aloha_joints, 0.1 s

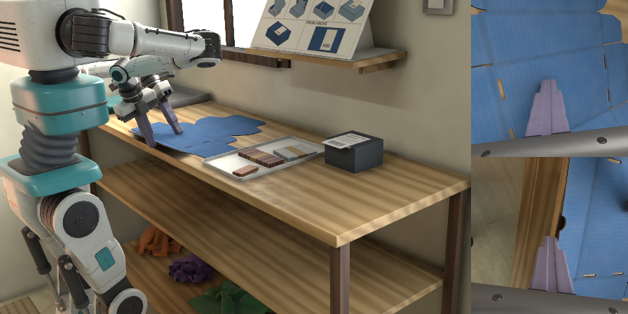R joints 77 7 -109 117 52 -82 30, 325 28 826, 30 6 -95, 95 -6 29, 0. L joints 39 40 -53 96 73 -66 37, 480 98 817, 13 -53 -84, -6 -85 53, 0. Torso joints 391. Base. Camera -541 -1432 1350, 60 73 -33, 75 -65 -6
[0.684, 0.691, -0.921, 1.668, 1.279, -1.145, 0.648, 0.00, 1.349, 0.131, -1.896, 2.038, 0.908, -1.435, 0.516, 0.00, 0.391, 0.000, 0.000, 0.000]

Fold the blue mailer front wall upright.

[0.670, 0.677, -0.945, 1.635, 1.252, -1.144, 0.642, 0.00, 1.388, 0.265, -1.788, 1.997, 1.094, -1.303, 0.305, 0.00, 0.389, 0.000, 0.000, 0.000]
